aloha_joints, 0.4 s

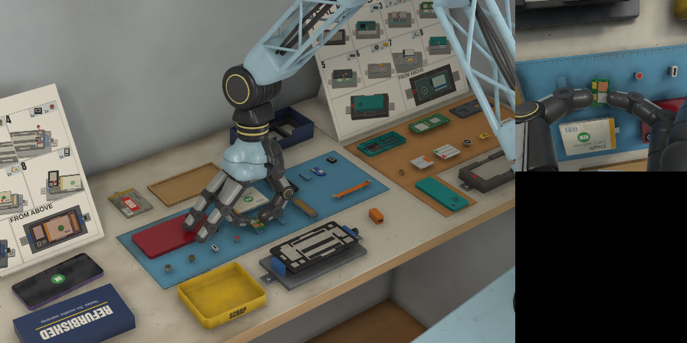R joints 13 42 19 104 -8 45 -66, 673 55 863, -17 12 -98, 26 96 7, 17, tips 0 -22 158, 30 124 158, 0 17 160, -30 123 159. Torso joints 496. Camera -302 940 1872, 61 -56 -56, -67 -74 1
[0.222, 0.740, 0.340, 1.816, -0.142, 0.784, -1.158, 0.11, 0.000, -0.022, 0.158, 0.030, 0.124, 0.158, 0.000, 0.017, 0.160, -0.030, 0.123, 0.159, 0.496]

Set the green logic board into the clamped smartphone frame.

[0.228, 0.639, 0.357, 1.936, -0.148, 0.720, -1.160, 0.09, 0.000, -0.021, 0.157, 0.030, 0.123, 0.159, 0.000, 0.016, 0.159, -0.030, 0.121, 0.161, 0.496]
